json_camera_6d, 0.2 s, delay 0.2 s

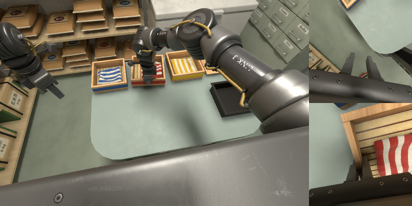R -34 -117 805, 0 50 87, -4 -87 49, 10. L -351 -40 511, 1 49 87, 77 55 -31, 31. Camera 686, 0 -49 -87
{"right": {"position": [-0.034, -0.117, 0.805], "rotation": [-0.999, 0.039, -0.021, -0.044, -0.868, 0.495], "gripper": 0.010}, "left": {"position": [-0.351, -0.040, 0.511], "rotation": [0.634, -0.679, 0.371, 0.773, 0.551, -0.315], "gripper": 0.031}}

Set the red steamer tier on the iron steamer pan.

{"right": {"position": [-0.035, -0.126, 0.788], "rotation": [-0.999, 0.038, -0.021, -0.044, -0.873, 0.485], "gripper": 0.000}, "left": {"position": [-0.350, -0.039, 0.510], "rotation": [0.634, -0.679, 0.370, 0.773, 0.551, -0.314], "gripper": 0.031}}
